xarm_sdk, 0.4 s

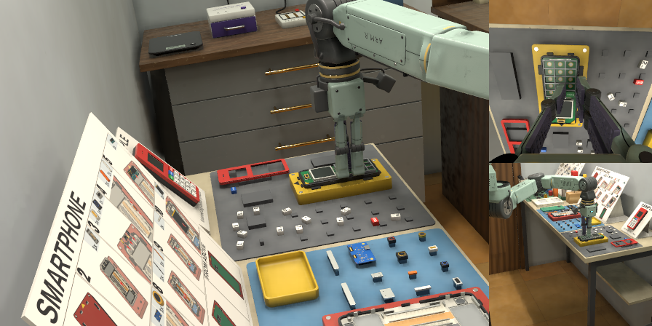R 656 -51 811, 0 0 -100, -9 100 0, 19. Base. Camera 801 934 1259, 2 -92 -39, -99 4 -14
arm.set_servo_cartesian([655.8, -51.2, 811.3, 180.0, 0.2, -174.6])
arm.set_gripper_position(133)
base.move(0.0, 0.0, 0.0)

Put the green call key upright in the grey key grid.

arm.set_servo_cartesian([655.8, -51.2, 817.3, 180.0, 0.1, -174.6])
arm.set_gripper_position(138)
base.move(-0.1, 0.0, 0.0)
